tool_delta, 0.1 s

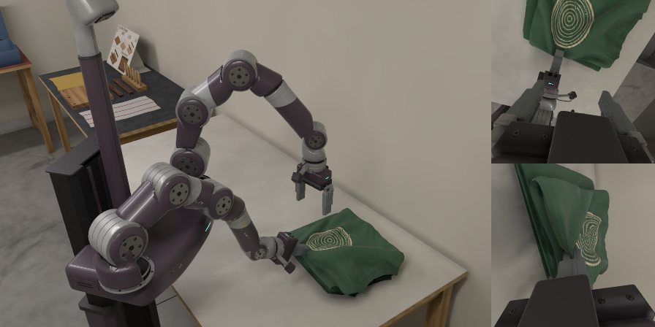R 126 1058 1249, 72 49 49, 43 -87 25, 4. L 151 838 1199, -1 100 0, 65 1 -76, 94. Base. Camera 1137, -3 50 87, 100 6 0

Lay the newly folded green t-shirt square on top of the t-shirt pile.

R501498498500500500498 L500500500 B500500500
